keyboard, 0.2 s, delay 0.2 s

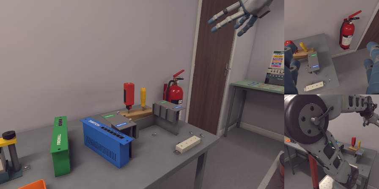R 329 -100 656, -36 57 74, 91 3 42, 126, tips 18 -74 147, 18 74 147, -18 74 147, -18 -74 147. Base. Camera 377, 1 27 96, 100 -3 0

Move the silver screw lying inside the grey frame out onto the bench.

B 0 49 0.0
